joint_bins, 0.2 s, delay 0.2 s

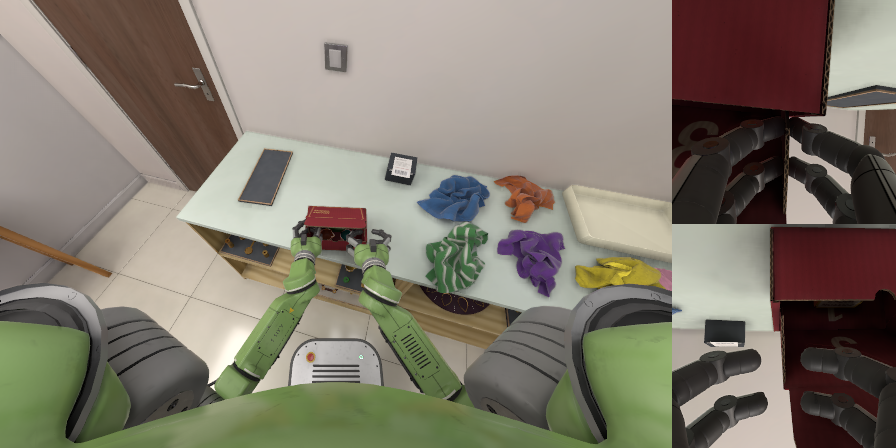R joints -34 -55 47 108 -24 -59 -29, 453 -95 146, 88 0 -47, 0 100 0, 27, tips 19 -23 131, 18 20 131, -18 20 131, -18 -21 131. L joints -30 -44 43 93 -39 -44 -18, 508 92 109, 93 2 -36, -5 100 -7, 0, tips 19 8 146, 18 -5 146, -18 -6 146, -18 8 146. Torso joints 728. Base. Head 0 57. Camera 100 0 761, 54 0 -84, 0 -100 0

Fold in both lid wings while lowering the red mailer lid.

112 126 138 127 130 107 93 64 127 128 127 128 128 128 128 128 128 128 128 128 128 128 128 128 128 128 128 0 128 128 128 128 128 128 128 128 128 128 128 128 128 128 128 128 128 128
